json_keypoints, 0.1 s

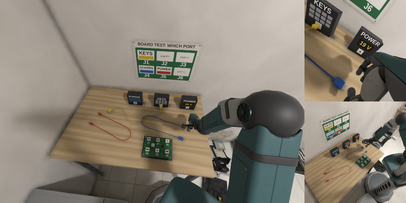R 470 281 42, -4 13 -99, 93 37 1, 22, tips 16 21 107, 16 73 108, 7 44 74. Base. Head 38 51. Camera 0 220 783, 50 39 -77, 61 -79 0
{"arm": {"points": [475.4, 266.0, 160.8, 450.6, 273.5, 41.7, 489.7, 289.2, 42.0], "thumb": [16.5, 21.1, 106.6], "index": [16.4, 73.1, 108.1], "middle": [6.6, 43.5, 73.8]}, "base": [0.0, 0.0, 0.000], "head": [0.662, 0.883]}

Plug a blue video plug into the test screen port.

{"arm": {"points": [476.5, 264.3, 160.8, 451.8, 271.5, 41.8, 490.6, 287.0, 42.0], "thumb": [16.3, 21.4, 106.6], "index": [16.0, 73.1, 108.0], "middle": [6.6, 43.5, 73.9]}}
